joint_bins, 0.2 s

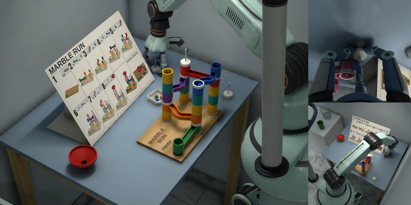R joints 17 56 74 12 44 -126, 563 -154 20, 1 11 -99, -17 98 10, 29, tips 0 -22 146, 20 11 146, -20 11 146. Torso joints 272. Base. Camera -413 1120 1202, 47 -60 -65, -80 -61 -1

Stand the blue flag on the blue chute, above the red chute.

128 128 128 128 128 128 24 128 131 127 125 127 125 131 126 126 128 128 128 128
